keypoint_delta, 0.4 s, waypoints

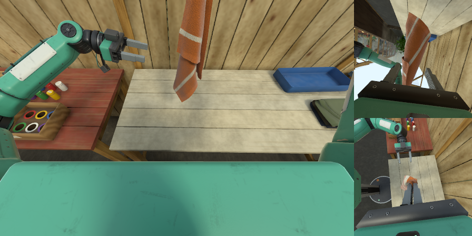R 74 -11 429, -49 86 15, 1 -17 99, 4. L -122 236 424, 98 22 0, 0 0 100, 69. Base. Head 0 58. Camera 1437, 0 85 53, 100 0 0

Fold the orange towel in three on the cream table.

R501499500500499505500501497 L500497508504480500504481500 B500500500 E497495
